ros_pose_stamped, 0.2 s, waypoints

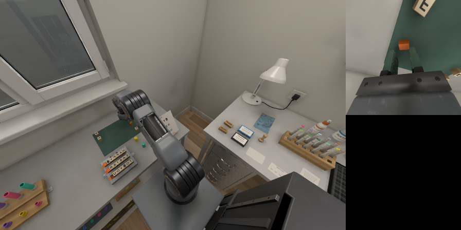R 632 -28 52, 2 -2 -100, -56 83 -3, 30. Base. Camera -3 113 742, 48 -45 -75, -69 -73 0
pose: {position: {x: 0.6321, y: -0.0284, z: 0.0517}, orientation: {x: -0.292, y: 0.956, z: -0.012, w: 0.005}}
gripper: {position: 0.0299}
base: {forward: 0.0000, left: 0.0000, turn_left: 0.000}

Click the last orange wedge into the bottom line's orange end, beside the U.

pose: {position: {x: 0.6319, y: -0.0281, z: 0.0483}, orientation: {x: -0.261, y: 0.965, z: -0.002, w: 0.001}}
base: {forward: 0.0001, left: 0.0000, turn_left: 0.000}
